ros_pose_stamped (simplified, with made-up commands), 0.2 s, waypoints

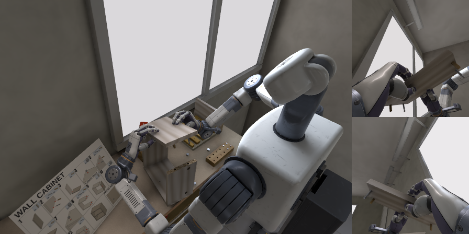R 464 0 352, -8 99 13, 40 -8 91, 10, tips 16 34 124, 24 59 126, 6 60 124, -10 43 56, -22 42 51. L 487 98 351, -12 -99 -4, -39 8 -92, 10, tips 14 -33 125, 24 -58 125, 5 -58 125, -10 -43 56, -22 -42 51. Base. Camera -71 545 1031, 54 -55 -64, -69 -73 4
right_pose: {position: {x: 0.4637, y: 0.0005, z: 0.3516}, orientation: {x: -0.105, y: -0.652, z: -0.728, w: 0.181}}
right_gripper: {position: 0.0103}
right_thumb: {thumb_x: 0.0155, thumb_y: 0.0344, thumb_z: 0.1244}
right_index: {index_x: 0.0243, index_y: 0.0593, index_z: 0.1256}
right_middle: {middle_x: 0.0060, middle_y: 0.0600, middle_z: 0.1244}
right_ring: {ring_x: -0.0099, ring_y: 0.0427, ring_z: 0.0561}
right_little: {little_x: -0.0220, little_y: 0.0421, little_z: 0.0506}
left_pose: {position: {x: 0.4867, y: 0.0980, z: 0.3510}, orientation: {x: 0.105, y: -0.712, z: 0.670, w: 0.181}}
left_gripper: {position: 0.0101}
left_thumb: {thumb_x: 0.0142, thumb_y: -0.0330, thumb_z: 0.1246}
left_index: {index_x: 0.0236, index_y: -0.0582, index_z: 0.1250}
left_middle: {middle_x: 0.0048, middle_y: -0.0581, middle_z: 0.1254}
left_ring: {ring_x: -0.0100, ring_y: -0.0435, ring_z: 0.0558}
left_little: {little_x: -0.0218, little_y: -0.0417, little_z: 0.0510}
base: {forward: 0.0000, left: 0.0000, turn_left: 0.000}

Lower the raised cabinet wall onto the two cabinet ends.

right_pose: {position: {x: 0.4636, y: 0.0005, z: 0.3318}, orientation: {x: -0.044, y: -0.679, z: -0.723, w: 0.118}}
right_gripper: {position: 0.0000}
right_thumb: {thumb_x: 0.0199, thumb_y: 0.0596, thumb_z: 0.1142}
right_index: {index_x: 0.0216, index_y: 0.0454, index_z: 0.1207}
right_middle: {middle_x: 0.0060, middle_y: 0.0500, middle_z: 0.1204}
right_ring: {ring_x: -0.0101, ring_y: 0.0425, ring_z: 0.0560}
right_little: {little_x: -0.0214, little_y: 0.0413, little_z: 0.0509}
left_pose: {position: {x: 0.4857, y: 0.0977, z: 0.3308}, orientation: {x: 0.042, y: -0.715, z: 0.688, w: 0.118}}
left_gripper: {position: 0.0000}
left_thumb: {thumb_x: 0.0190, thumb_y: -0.0603, thumb_z: 0.1135}
left_index: {index_x: 0.0214, index_y: -0.0453, index_z: 0.1201}
left_middle: {middle_x: 0.0056, middle_y: -0.0452, middle_z: 0.1190}
left_ring: {ring_x: -0.0101, ring_y: -0.0437, ring_z: 0.0556}
left_little: {little_x: -0.0212, little_y: -0.0408, little_z: 0.0518}
base: {forward: 0.0000, left: 0.0001, turn_left: 0.000}
